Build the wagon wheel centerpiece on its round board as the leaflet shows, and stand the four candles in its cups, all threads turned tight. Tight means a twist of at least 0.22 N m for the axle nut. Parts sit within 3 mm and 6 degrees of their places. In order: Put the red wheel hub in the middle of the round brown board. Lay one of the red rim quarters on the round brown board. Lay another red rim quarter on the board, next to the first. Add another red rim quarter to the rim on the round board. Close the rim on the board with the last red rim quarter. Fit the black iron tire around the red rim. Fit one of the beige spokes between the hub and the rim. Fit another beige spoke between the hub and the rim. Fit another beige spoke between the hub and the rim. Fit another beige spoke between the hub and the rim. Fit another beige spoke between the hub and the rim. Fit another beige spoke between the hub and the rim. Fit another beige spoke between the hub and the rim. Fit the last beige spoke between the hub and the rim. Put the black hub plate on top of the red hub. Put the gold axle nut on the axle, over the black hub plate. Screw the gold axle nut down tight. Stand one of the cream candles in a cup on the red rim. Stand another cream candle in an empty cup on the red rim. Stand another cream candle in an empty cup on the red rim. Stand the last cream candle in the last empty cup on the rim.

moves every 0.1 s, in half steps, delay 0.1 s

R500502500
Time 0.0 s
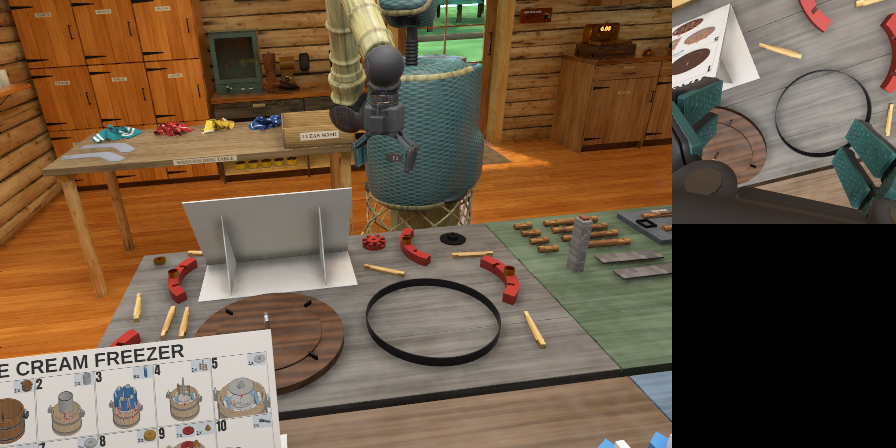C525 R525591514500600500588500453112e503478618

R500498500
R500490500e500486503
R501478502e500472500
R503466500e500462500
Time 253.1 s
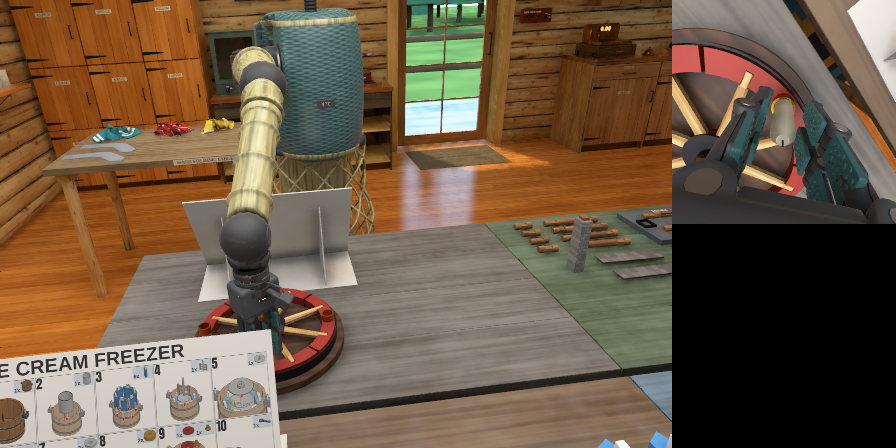C525 R459646425501600500425501434034e455545537

R502426506
R505404516
R509396540500498500500
R512400568500496500500e548356546
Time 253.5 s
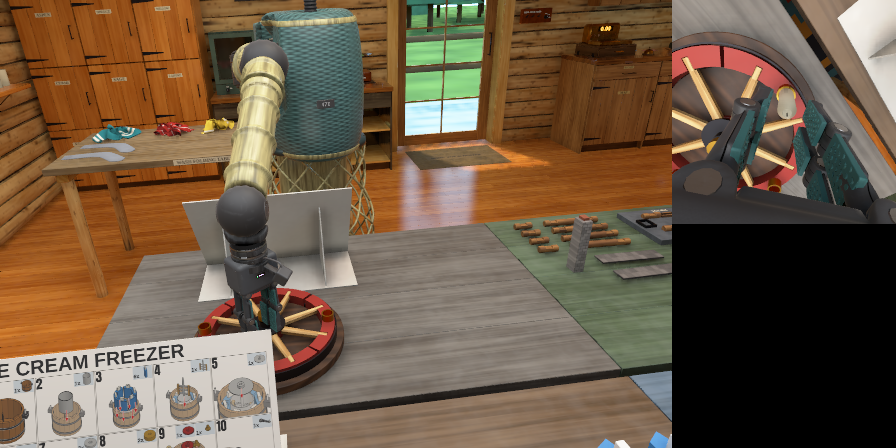C525 R459632426501600500425501433034e458531539

R515412593501494502500
R517426609501494502500
R518438613501494502500
R518442613503492500500
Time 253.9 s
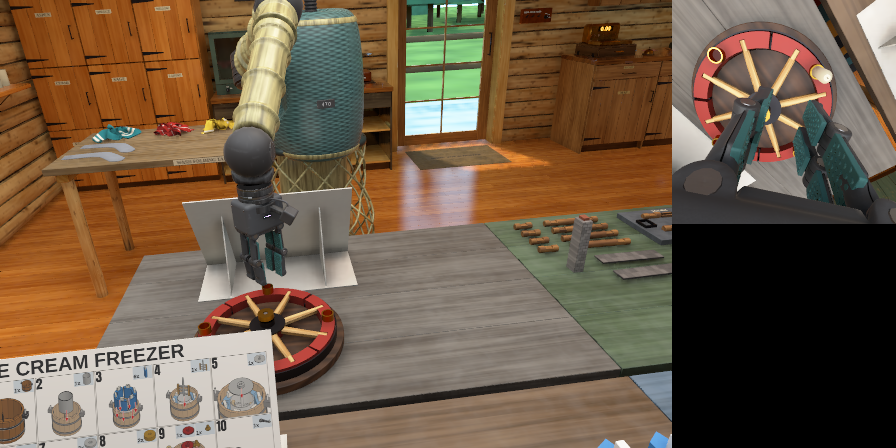C525 R462614442501600499428500431034e468499551

R517444616503492500500
R520442616503492500500
R519442615503492500500e515404585
R519444615503492500500e483400582
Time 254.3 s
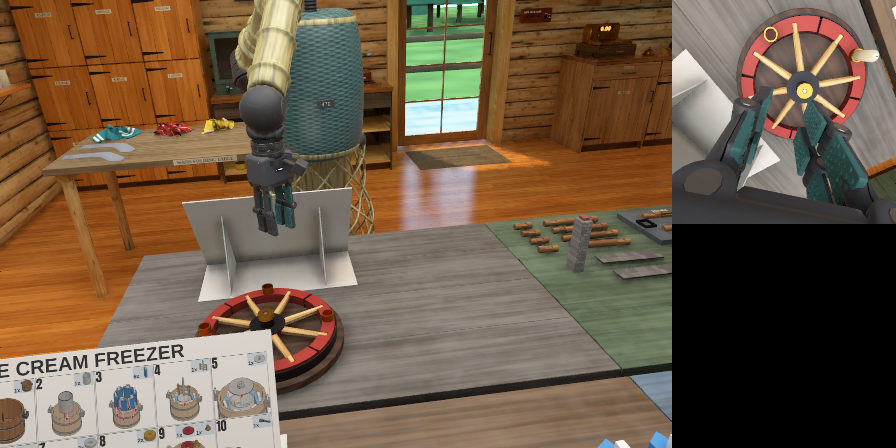C525 R466600470501600499432500426034e475475570

R519446615503492500500e478406585
R518450618503492500500e481414590
R522462622503492500500e476422586
R524478626503492500500e484434583
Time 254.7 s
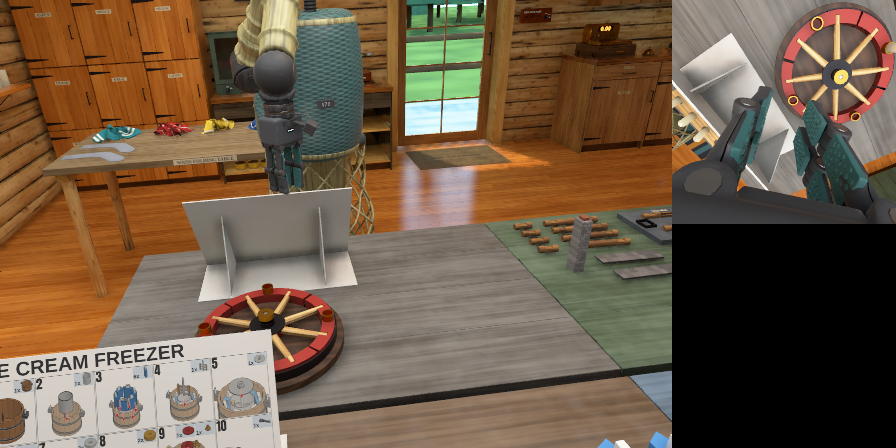C525 R470588495500600499437499422034e472454589

R520504626503492500500e498452576
R517528623503492500500
R520554616503492500500
R519572605503492500500
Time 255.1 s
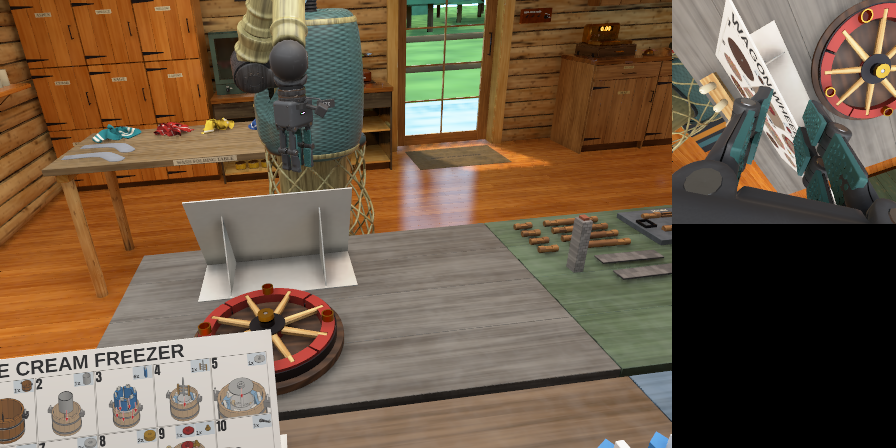C525 R474586519500600499441499419034e471443605

R516588594502492499500
R513594587502492499500
R513598582502492499500
R513600579502492499500
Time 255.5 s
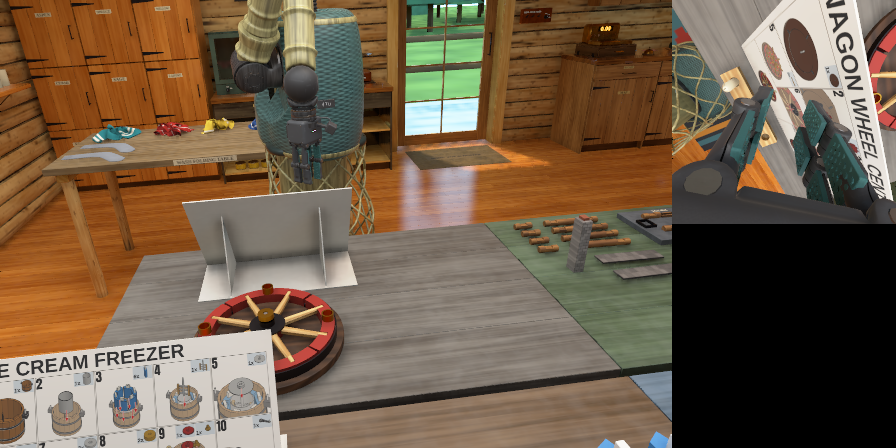C525 R478605544500600499447499415034e474445604

R513600579500494500500
R511600581500494500500
R509594575
R510586565500498500500
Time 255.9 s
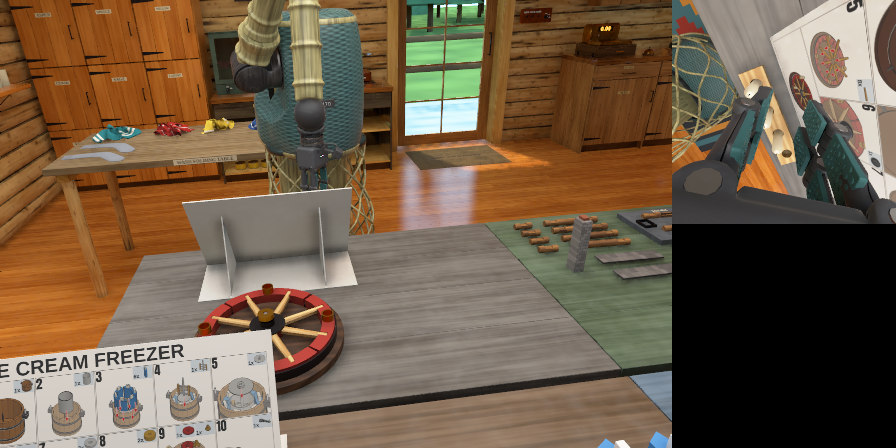C525 R481628562500600499451499413034e476454591

R507568547
R505550528
R502528513
hold
